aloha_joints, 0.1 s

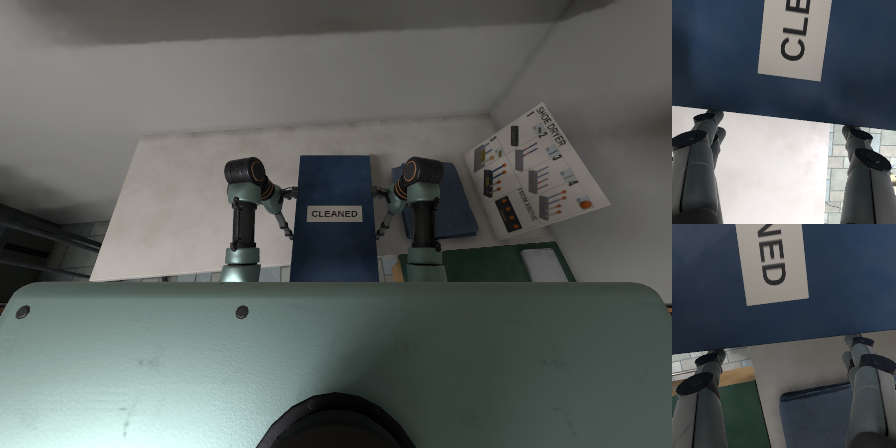R joints 5 -6 102 11 -107 8, 442 -140 156, 0 29 -96, 100 -7 -2, 126, tips 0 -75 146, 12 74 147, -12 74 147. L joints 5 -4 102 13 -107 8, 441 148 154, 0 -29 -96, -100 -7 3, 126, tips 0 75 146, 12 -74 147, -12 -74 146. Torso joints 901. Base. Head 0 66. Camera 113 0 819, 41 0 -91, 0 -100 0
[0.094, -0.076, 1.779, 0.227, -1.867, 0.145, 1.00, 0.000, 0.075, 0.146, 0.012, -0.074, 0.147, -0.012, -0.074, 0.146, 0.092, -0.112, 1.785, 0.185, -1.866, 0.137, 1.00, 0.000, -0.075, 0.146, 0.012, 0.074, 0.147, -0.012, 0.074, 0.147, 0.901, 0.000, 0.000, 0.000, 0.000, 1.149]

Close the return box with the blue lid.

[0.092, -0.081, 1.779, 0.232, -1.861, 0.158, 1.00, 0.000, 0.073, 0.146, 0.012, -0.072, 0.147, -0.012, -0.074, 0.146, 0.091, -0.120, 1.784, 0.185, -1.863, 0.144, 1.00, 0.000, -0.076, 0.145, 0.012, 0.072, 0.147, -0.012, 0.074, 0.146, 0.901, -0.003, -0.003, -0.015, 0.000, 1.149]
